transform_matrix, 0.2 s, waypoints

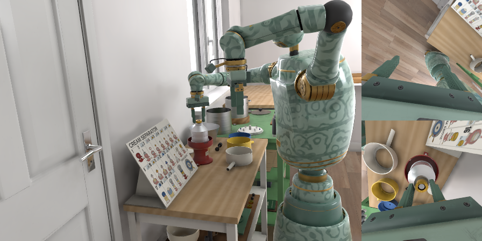R 496 -265 228, 0 1 -100, 98 20 0, 40. L 391 380 424, 0 0 -100, 0 -100 0, 110. Base. Camera 554 1473 662, 2 -97 -24, -100 0 -8
right matrix: -0.197 0.980 0.003 0.496 0.980 0.197 0.005 -0.265 0.005 0.004 -1.000 0.228; gripper: 0.040
left matrix: 1.000 0.001 0.001 0.391 0.001 -1.000 0.000 0.380 0.001 0.000 -1.000 0.424; gripper: 0.110
base: 0.000 0.000 0.000

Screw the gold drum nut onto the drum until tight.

right matrix: -0.611 0.791 0.000 0.496 0.791 0.611 0.006 -0.265 0.004 0.004 -1.000 0.229
left matrix: 1.000 0.001 0.001 0.390 0.001 -1.000 0.000 0.380 0.001 0.000 -1.000 0.424
